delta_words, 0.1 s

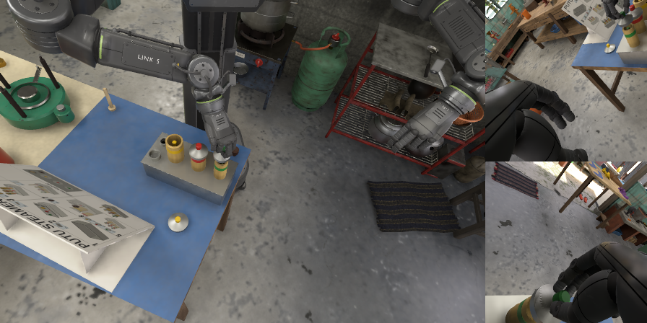R 31 584 397, 0 100 0, 54 0 -84, 9, tips 12 28 104, 20 48 105, 5 51 105, -8 35 48, -18 35 44. L 426 458 366, 0 100 0, 80 0 61, 32, tips 13 -17 105, 20 -62 105, 5 -62 105, -8 -34 56, -18 -33 50. Base. Camera 805, 12 84 52, 99 -14 0

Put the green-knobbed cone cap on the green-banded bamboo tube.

R right 1 down 9 tipaway 0 close 9t500507498i500498499m500496499r500500500l500500500 L right 0 close 1t500500500i500500500m500500500r500500500l500500500 B500500500
